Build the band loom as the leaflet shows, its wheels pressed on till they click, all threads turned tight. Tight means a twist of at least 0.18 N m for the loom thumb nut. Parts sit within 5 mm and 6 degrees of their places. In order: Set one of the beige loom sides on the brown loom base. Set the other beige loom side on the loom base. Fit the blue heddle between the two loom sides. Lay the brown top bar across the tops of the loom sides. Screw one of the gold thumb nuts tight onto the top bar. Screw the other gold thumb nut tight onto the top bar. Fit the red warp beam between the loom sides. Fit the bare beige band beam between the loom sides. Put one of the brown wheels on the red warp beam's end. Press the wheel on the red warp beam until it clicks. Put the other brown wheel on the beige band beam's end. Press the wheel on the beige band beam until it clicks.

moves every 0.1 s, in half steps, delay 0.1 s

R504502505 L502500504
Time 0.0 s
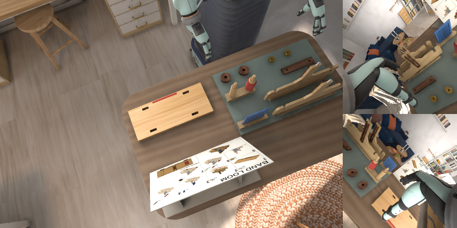C572 R510712382499600499546500411081t513490603i518589604m503590605e462622445 L608712399501600500454500589081t513510603i518411604m503411605e660691461

R506496506 L502494504e483468482
R506482506e496486495 L501480506e491422485
R506466506e492474495 L501462506e490392486
R506456506e493464496 L502452504e483386489
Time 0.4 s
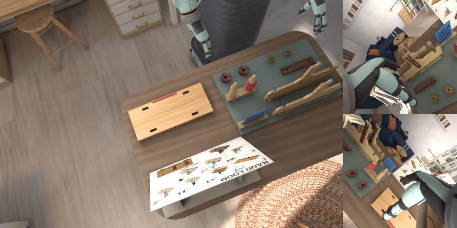C572 R510709382499600500546500411081t513490603i518589604m503590605e463619446 L607709399501600500454500589081t513510603i518411604m503411605e662683461

R504454505e495462497 L502452504e479392489
R505460503e492468495 L502458504e476404489
R508472503e481482488 L502470501e473420487
R508490503e478500483 L504488500e471440486
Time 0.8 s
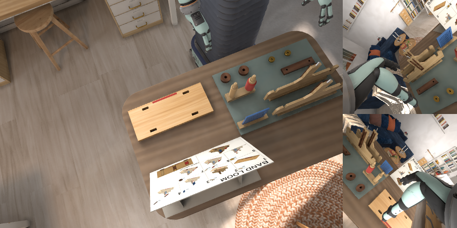C572 R510699382500600499546500411081t513490603i518589604m503590605e462610446 L607698399501600500454501589081t513510603i518411604m503411605e663660463

Le473470483
Re496508495 Le472492480
hold
hold
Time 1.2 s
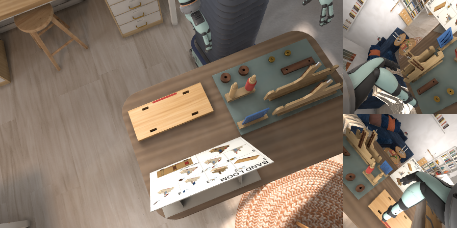C572 R510698381500600500546500411081t513490603i518589604m503590605e460610445 L607698399501600500454500589081t513510603i518411604m503411605e663652464

hold
B500497500
B501491499
B501484497
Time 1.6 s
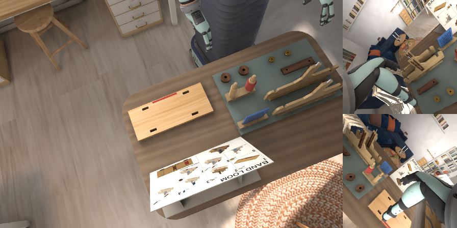C572 R510698382499600499546500411081t513490603i518589604m503590605e459609445 L607697399500600500454500589081t513510603i518411604m503411605e663652463

B501476496
B502469495
R497504501 B502462495
B503456494
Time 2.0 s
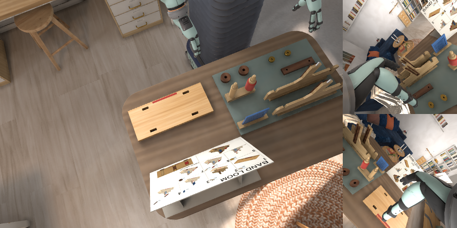C572 R498698376499600500545500411081t513490603i518589604m503590605e450610440 L595697392501600500455500589081t513510603i518411604m503411605e653652457

B503450493
B503445492
B503442491
B503440490
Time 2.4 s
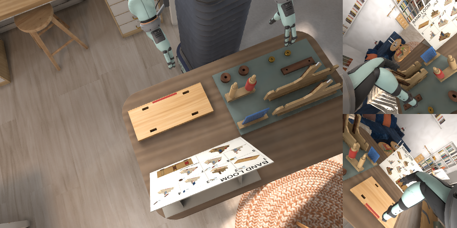C572 R475698366499600500543500410081t513490603i518589604m503590605e430609432 L573697379501600500457500590081t513510603i518411604m503411605e633652444

L501500503 B503437490
B504436491
B504436491
B503438491
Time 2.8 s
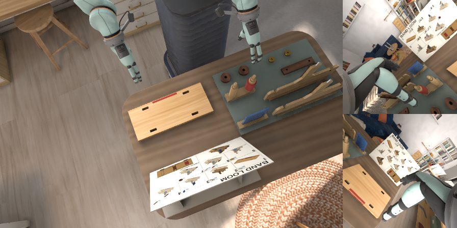C572 R446698354500600500540500408081t513490603i518589604m503590605e403609422 L544697365501600500460500592081t513510603i518411604m503411605e607652428

B503440491
B504443491
R486504496 B504445492
B503450493
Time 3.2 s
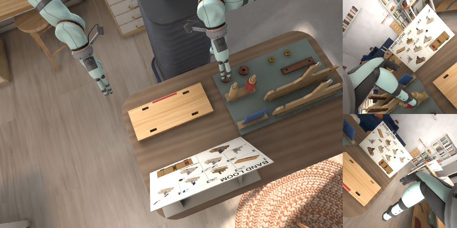C572 R421698344499600500537500407081t513490603i518589604m503590605e377610412 L519698352500600500463500593081t513510603i518411604m503411605e579652411

B502455493
R506490509 B502461494
B502468495
R513492506499500502500 B501476497
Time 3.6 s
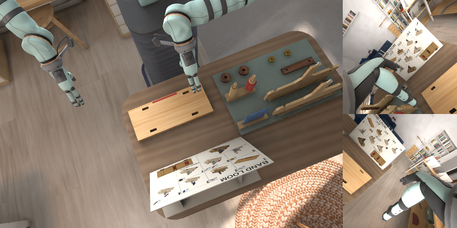C572 R398699337500600500536500407081t513490603i518589604m503590605e358609406 L497698343501600500464500593081t513510603i518411604m503411605e559651400

B501484498
B501491499
R502498504
hold
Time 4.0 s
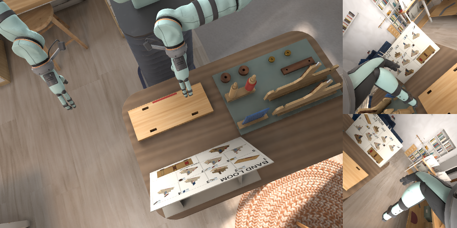C572 R393698334499600500535500406081t513490603i518589604m503590605e350609404 L491698340501600500465500594081t513510603i518411604m503411605e551652396

R503496507
hold
hold
hold
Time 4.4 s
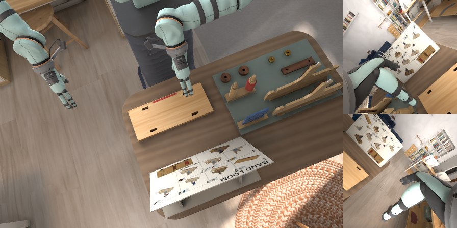C572 R394698335499600500535500406081t513490603i518589604m503590605e350609404 L492698341501600500465500594081t513510603i518411604m503411605e551651396

hold
Li499500500m500510501
Li497500500m500537490
Li496500500m501550470
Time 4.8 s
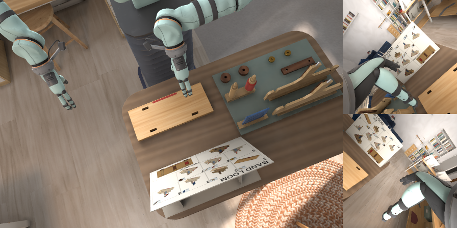C572 R393699335499600500535500406081t513490603i518589604m503590605e350609404 L492698340501600500465500594081t513510603i517411604m503415606e551651396

Li496500500m502539461
Lm502519469
Lm501505485
Lm500502494
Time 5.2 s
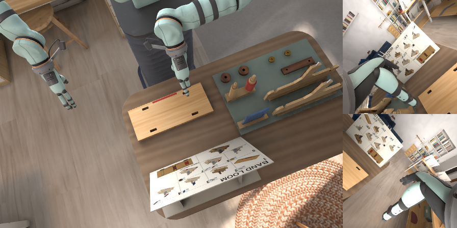C572 R393698335499600500535500406081t513490603i518589604m503590605e350609404 L492698340501600500465500594061t513510603i513412604m505462568e551651396

Lm500501495
R502498504498496499500t500505501i500495501m500495500 L508498505498502499500t500495501i500505501
R502504501494490494500t500510501i500490501m500489500 L523500508498508496500t500490501i500510501m500500498
R499510497488480485500t500511501i500488501m500488500 L546504510495518492500t500494502i500506502
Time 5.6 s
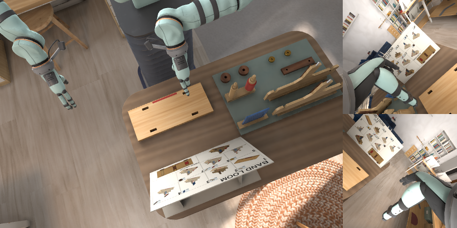C572 R393699335500600499537499407081t513492604i518586605m503587605e350610404 L493698341501600499466501594056t513508604i513416605m505463562e551652397

R497518493480468475500t500513500i500488500m500488500 L573508516493528486500t500481503i500519502m500500498
R497524493475456469500t500512500i500489500m500488500 L595510523490536482500t500497500i500499499m500500501
R498528492474448467500t500511500i500489500m500488500 L609512530488540478500t500499499i500498499m500500501
R498526492472442466500t500513500i500489500m500488500 L615512539486542477500i500490497m500500501
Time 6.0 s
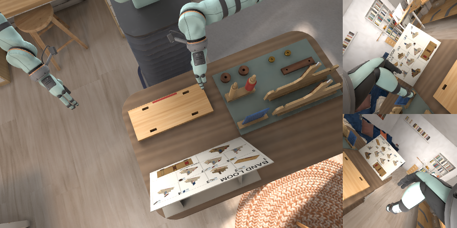C572 R393704332522596486559475423052t513507605i518571606m503572605e344617404 L511700344512599491490510599037t513496606i513429608m505464562e566656406

R497524493472440466500t500505500i500498500m500499500 L617512544488542478500t500502499i500493498
R497520493476438468500t501519497i500489498m500495499 L616512549488542478500i500495498
R499518494476436470500t500501500i500496500m500496500 L614514552486540477500i500496498
R500518496477436473500t500503500i500496500m500497500 L610512554486540477500t500492500i500501500
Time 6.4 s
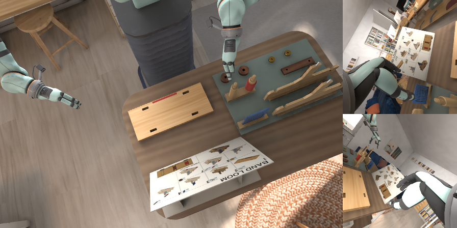C572 R394709330553584486576446464030t513520604i518561605m503565605e338635396 L537703353523594475524519595043t513499605i513424607m505463563e585658433

R500518496481434478500t501516495i500487497m500492498 L611512557488538478500t501472498i501521500m500500498
R503518492488434482500t500501500i500499500m500499500 L612514558488536478500t500501500i500495498m500500499
R505522489494438487500t500496500i500503500 L612516558487536480500m500500501
R508518488500450493500t499489502m500502501 L603514554487534480500i499485497m500500501
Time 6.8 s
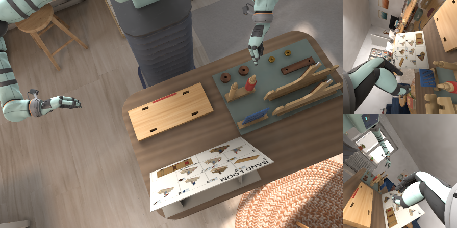C572 R394714329568573507572431510017t513527603i518554604m503559604e339662386 L562707365530586458554521582026t513487605i513434608m505463561e592651462

R505510492502468497500 L588514547489530481500t499490499i499509498
R503506495503482499500 L576512541489524484500t500491499i500510498
R501502498503490502500 L579512539488524482500t500497499i500502498
L593520543486530477500t500510500i500489499
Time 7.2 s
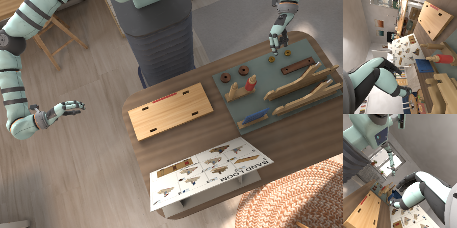C572 R395717327567570524566429524030t512518604i518561605m503561605e349674374 L582710374531576444573519566026t513487605i513434606m505463562e590641474

R501496503500498500500 L597534541487534472500t500511500
L594542525486534470500
L580542501487530472500
R500498500 L557540482490520479500
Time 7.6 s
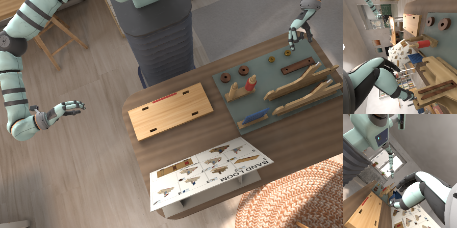C572 R395717327566571525566429525030t512518604i518561605m503561605e351674373 L603717380530563428590507543042t513498605i512423605m505463562e590641472

L533530474494512487500
L515518481498506492500
L502508489
L499500497
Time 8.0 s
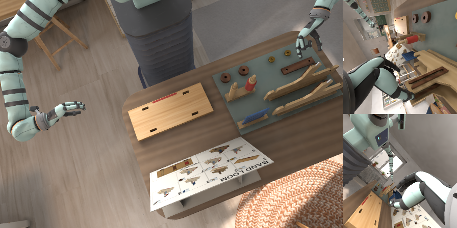C572 R395717327566571525566429525030t512518604i518561605m503561605e351674373 L610724375528558423594500534043t513499604i512423605m505463562e592648463

hold
hold
hold
hold
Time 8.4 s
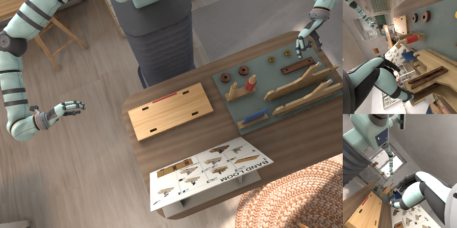C572 R395717327566571525566429525030t512518604i518561605m503561605e351674373 L610724375529557423594500535043t513499604i512423605m505463562e592649462

hold
R498494503 L498494503
hold
R500496504
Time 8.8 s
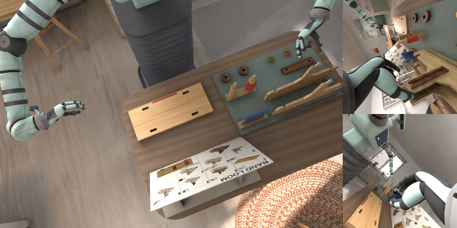C572 R395717327566571525566429525030t512518604i518561605m503561605e351674373 L610723375529557423594500535043t513499604i512423605m505463562e592649462

hold
hold
L502502494t500497500i500502500
L504508486t500495500i500504500
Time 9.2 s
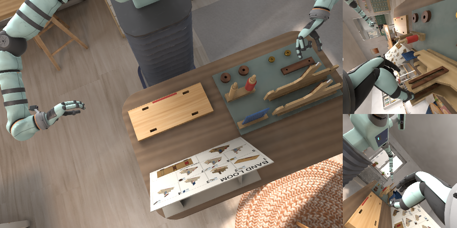C572 R395717327566571525566429525030t512518604i518561605m503561605e350674373 L610723375529557423594500535043t513499604i512423605m505463562e592649462

L508516477t501480499i502520499m500500498
L512522470t500497500i500503500m501500500
L514524466t501484499i501516499m500500499
L513522468t499507500i499492500m500500501
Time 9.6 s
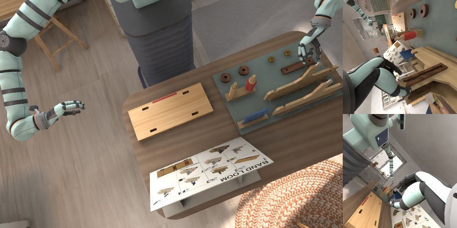C572 R395717327566571525566429525030t512518604i518561605m503561605e350674373 L612728368528558423594500535027t513488604i513433605m506463562e592653456

L508516477
L503508488
L500502496t500505500
Li500499500
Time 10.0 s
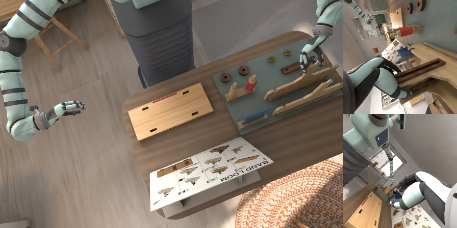C572 R395717327566571525566429525030t512518604i518561605m503561605e350674373 L614732363528558423594500535035t512493604i512428605m505463562e591659450

hold
hold
hold
hold
